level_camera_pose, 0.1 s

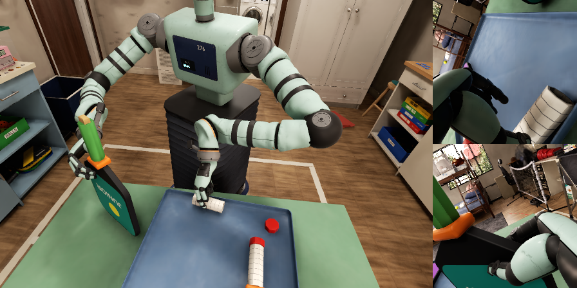R -278 412 400, 74 34 -58, -61 0 -79, 8, tips 13 28 104, 17 48 105, 3 49 106. L -1 540 427, 25 96 -9, 31 0 95, 30, tips 13 -9 104, 12 -69 106, 5 -36 62. Base. Camera 599, 3 62 79, 100 -5 0
R430603350574534442439500421008t500500500i500500500m500500500 L500635357525596491531500595030t500500500i500500500m500500500 B500500500

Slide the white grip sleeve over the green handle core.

R430604350574534442439500421000t502533483i500478489m501489495 L502638358525596491531500595030
